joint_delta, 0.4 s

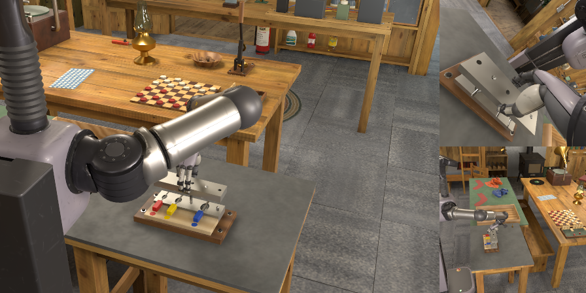R joints 109 43 51 91 129 91 40, 409 -189 102, 1 0 -100, -100 10 -1, 46, tips 12 11 105, 19 70 105, 5 70 105, -8 36 47. Torso joints 816. Base. Camera -605 -501 816, 85 20 -49, 24 -97 3

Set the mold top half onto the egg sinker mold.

R495498499500502493506485t502532491i499484498m500483496r500500500 B500500500
